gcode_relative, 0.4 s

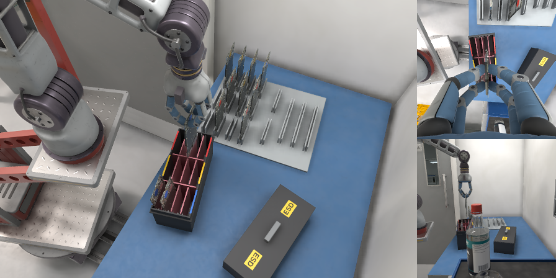R 653 -24 314, -1 2 -100, 98 -18 -2, 0, tips 18 -7 146, 18 9 146, -18 9 146, -18 -8 146. Base. Camera 763 -469 916, -8 54 -84, 99 14 0

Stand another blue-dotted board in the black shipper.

G91 G1 X-8.8 Y-86.3 Z17.0 A-0.1 B0.3 C0.6 S0.2
